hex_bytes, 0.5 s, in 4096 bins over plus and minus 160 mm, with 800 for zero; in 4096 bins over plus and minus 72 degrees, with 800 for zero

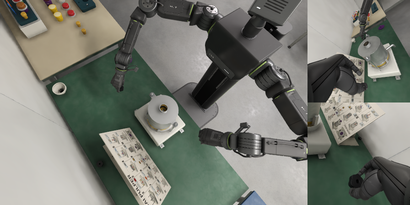R -131 964 459, -1 100 0, -40 0 -92, 20, tips 13 16 105, 12 60 105, 5 37 53, -9 35 48, -18 35 43. L 277 741 131, 0 100 0, 92 0 -40, 12, tips 13 -22 105, 13 -57 105, 5 -37 62, -9 -34 55, -18 -32 50. Base. Camera 1844, 7 93 36, 100 -7 0

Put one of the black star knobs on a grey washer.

C2C9323F3800800800F25800800800800800800800800800800800800800800800800800800800800800DCC800800800800800800800800800800800800800800800800800800
